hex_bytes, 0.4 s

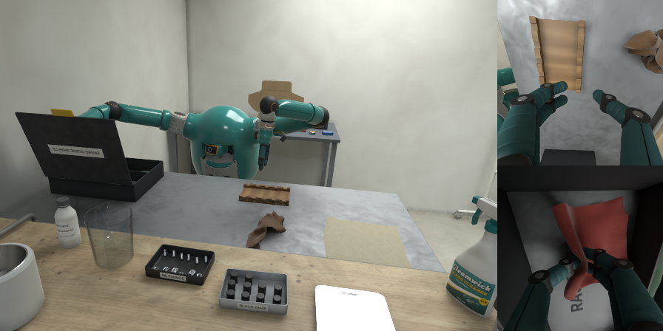R -702 588 1287, 3 99 17, 16 -17 97, 0, tips 0 -7 146, 12 9 147, -12 8 147. L 68 448 1195, -7 100 0, -15 -1 -99, 37, tips 0 28 146, 12 -27 147, -12 -27 147. Base. Camera 621, 1 36 93, 100 -3 0

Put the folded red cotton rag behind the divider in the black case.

8017F9804800800800F7680071283A8008C08288008CB82A800800800800800800B41800800800800800800800800800800800800
